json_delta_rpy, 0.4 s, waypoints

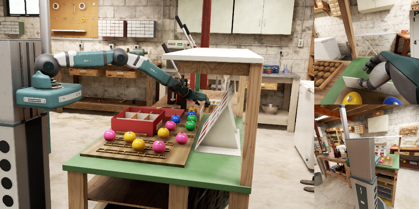R 724 549 934, 11 73 -67, 99 -10 6, 27, tips 15 26 124, 21 67 125, 4 67 125. Base. Camera 931 -1312 1308, -25 95 -20, 97 26 3

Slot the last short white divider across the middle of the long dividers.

{"arm": {"position": {"x": -0.4, "y": -1.6, "z": -32.0}, "rotation": {"roll": 0.3, "pitch": -0.2, "yaw": -0.2}, "thumb": {"thumb_x": 0.0, "thumb_y": -0.8, "thumb_z": 0.1}, "index": {"index_x": -0.1, "index_y": 0.9, "index_z": 0.1}}}
